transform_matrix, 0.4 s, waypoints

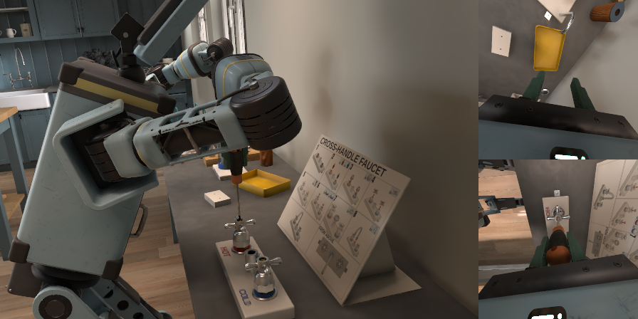R 321 -147 266, 0 0 -100, 99 15 0, 33. L 466 350 314, 30 7 -95, 88 36 30, 50. Base. Camera 111 -1109 570, 21 93 -29, 97 -24 -7
right matrix: -0.151 0.988 -0.003 0.321 0.988 0.151 0.003 -0.147 0.004 -0.003 -1.000 0.266; gripper: 0.033
left matrix: -0.366 0.882 0.298 0.466 0.929 0.364 0.065 0.350 -0.051 0.301 -0.952 0.314; gripper: 0.050
base: 0.000 0.000 0.000

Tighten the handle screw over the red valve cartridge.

right matrix: 0.699 0.715 -0.007 0.323 0.715 -0.699 0.003 -0.148 -0.002 -0.007 -1.000 0.261; gripper: 0.000
left matrix: -0.366 0.881 0.299 0.467 0.929 0.364 0.065 0.350 -0.052 0.302 -0.952 0.315
